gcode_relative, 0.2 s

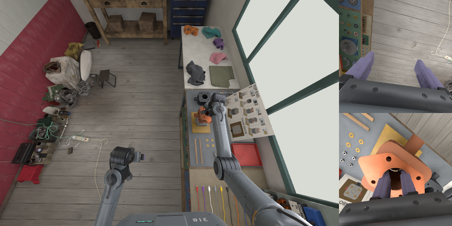R 550 -293 228, 0 0 -100, 73 68 0, 26. L 251 201 289, 0 0 -100, 0 100 0, 94. Base. Head -2 66. Camera 219 -1 1008, 40 -1 -92, -3 -100 0

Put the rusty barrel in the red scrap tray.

T1 G91 G1 X-0.1 Y0.2 Z29.8 A0.0 B0.0 C0.0 S35.3
